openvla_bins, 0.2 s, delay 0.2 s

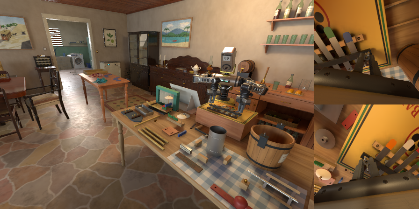R 533 -29 1410, -2 92 39, 100 3 -1, 17. L 707 52 1228, -2 92 39, 18 38 -91, 17. Base. Camera 729, 2 -92 -39

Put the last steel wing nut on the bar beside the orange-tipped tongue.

128 132 129 128 128 128 0 128 131 129 128 128 128 0 128 128 128
